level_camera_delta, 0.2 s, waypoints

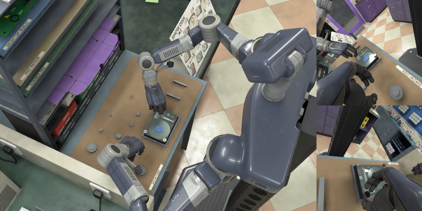R 40 1429 782, 0 100 0, 40 0 -92, 22, tips 15 28 124, 23 65 125, 7 65 125, -10 40 66, -21 39 60. L -56 1375 526, 0 100 0, -58 0 -81, 24, tips 15 -27 124, 24 -66 125, 7 -66 125, -10 -40 66, -21 -39 60. Base. Camera 2359, 2 88 48, 100 -3 0

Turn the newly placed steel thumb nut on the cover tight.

R499501499500446500499t500500500i500500500m500500500r500500499l501500500 L500500500t500501500i500500500m500499500r500500499l500500500 B500500500
